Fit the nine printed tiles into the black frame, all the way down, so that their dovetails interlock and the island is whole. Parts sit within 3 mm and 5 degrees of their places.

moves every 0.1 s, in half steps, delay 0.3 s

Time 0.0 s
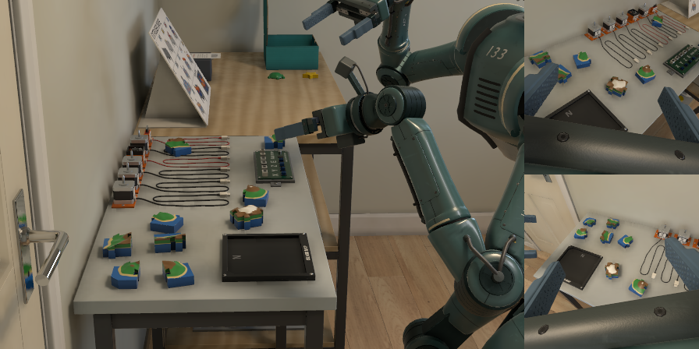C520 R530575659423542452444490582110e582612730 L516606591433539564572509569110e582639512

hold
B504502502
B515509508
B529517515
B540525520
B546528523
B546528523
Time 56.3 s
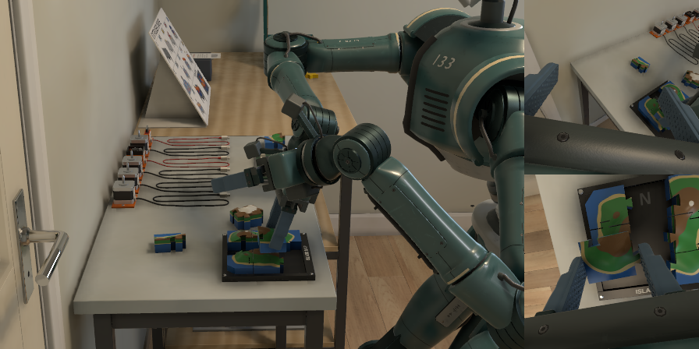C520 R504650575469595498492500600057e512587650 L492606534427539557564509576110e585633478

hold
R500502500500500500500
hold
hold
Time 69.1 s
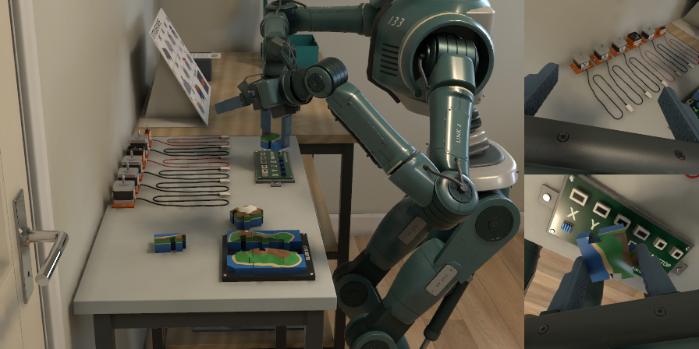C520 R508649703500600500425500566051e513590780 L488606633427539557564509576110e580633577

R499510455500430500500
R501512468499450502500
R501512482499470502500
R500508493
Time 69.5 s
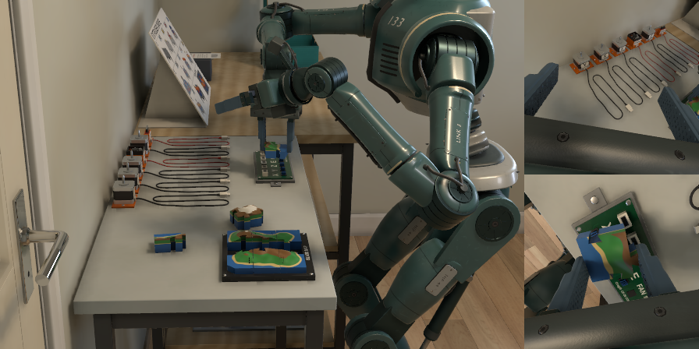C520 R508650693501600500401501516051e510591769 L488606633427539557564509576110e580633577

R499502497500496500500
hold
hold
B500501500
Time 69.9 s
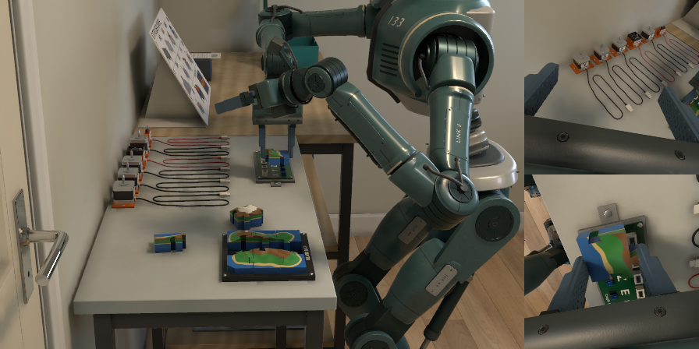C520 R508652689500600500400500497051e509592764 L488606633427539557565509576110e580633577

B500503500
B500506500
B500510500
B500514500
B500517500
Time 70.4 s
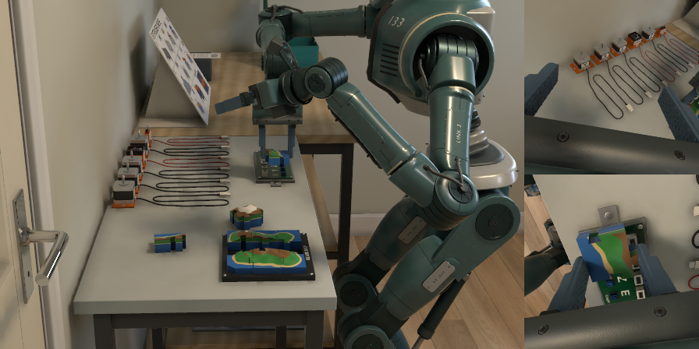C520 R508652689500600500400500496051e509592763 L488606633427539557565509576110e580633577

B500520500
B500523500
B500526500
B500528501
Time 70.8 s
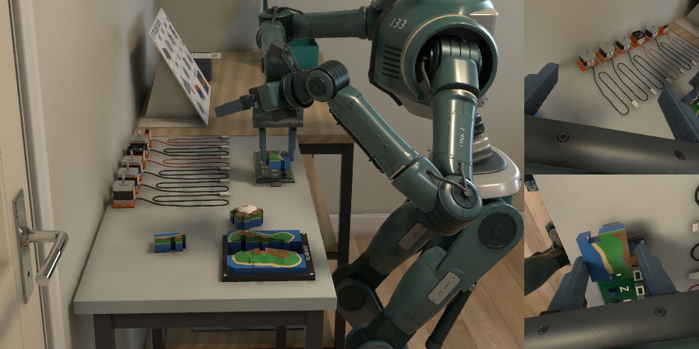C520 R508652684500600500400500496051e509592758 L488606628427539557565509576110e580633572

B500531501
B500533500
B500535500
B500537500
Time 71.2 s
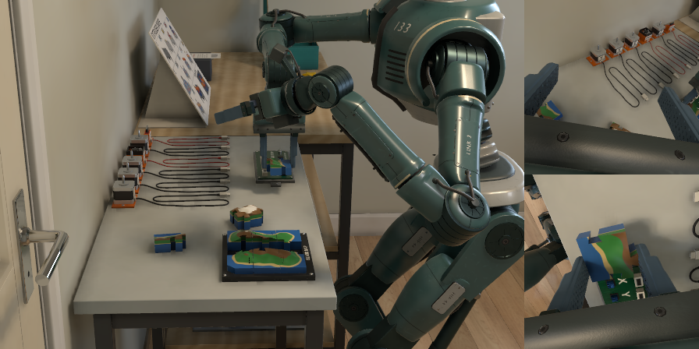C520 R509652671500600500400500496051e510592747 L488606615427539557564509576110e581633561

B500537500
B500538500
B500539500
B500541501
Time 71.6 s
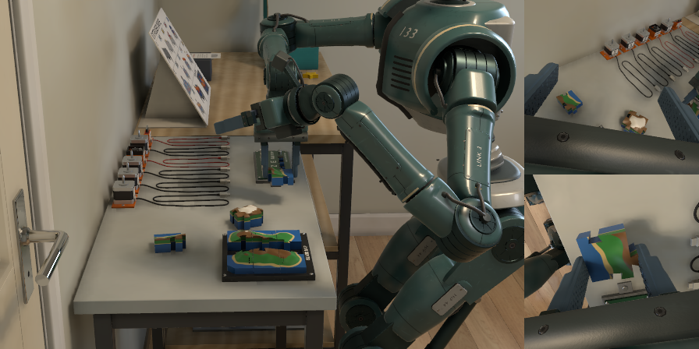C520 R509652656500600500400500496051e510592733 L489606600427539557564509576110e582633546

B500541501
B500541500
B500540500
B500539500
